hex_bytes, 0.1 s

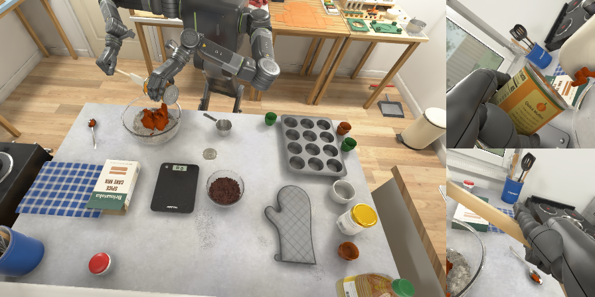R -452 654 816, 16 89 -42, -46 -31 -83, 0, tips 65 98 76, 23 44 58, 5 45 53, -13 42 47, -28 38 45. L -207 580 643, -13 90 -43, 67 39 63, 57, tips 17 -10 124, 21 -84 124, 4 -81 125, -12 -82 121, -28 -87 109. Base. Camera 865, 3 82 57, 100 -4 0

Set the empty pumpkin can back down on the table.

80481E8047797F37D8FFF80080080080080080080080080080080080080080080080780780079D8178038F8800800800800800800800800800800800800800800800800800800
